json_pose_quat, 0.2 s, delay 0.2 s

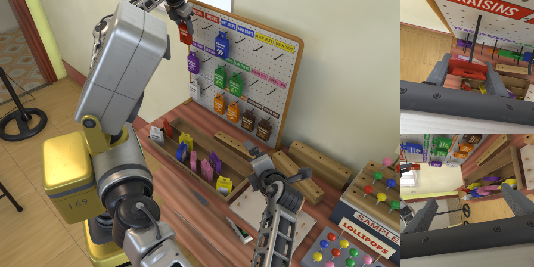R 405 -126 356, 23 85 -47, 26 -52 -81, 110. L 453 559 440, 30 13 -95, 40 -92 0, 54. Base. Camera 62 -569 1002, 26 66 -70, 92 -38 -1
{"right": {"position": [0.405, -0.126, 0.356], "rotation": [0.487, -0.855, -0.057, -0.167], "gripper": 0.110}, "left": {"position": [0.453, 0.559, 0.440], "rotation": [0.034, -0.966, -0.199, -0.162], "gripper": 0.054}, "base": [0.000, 0.000, 0.000]}

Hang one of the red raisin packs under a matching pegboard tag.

{"right": {"position": [0.405, -0.126, 0.355]}, "left": {"position": [0.480, 0.571, 0.429], "rotation": [0.034, -0.966, -0.199, -0.161], "gripper": 0.051}}
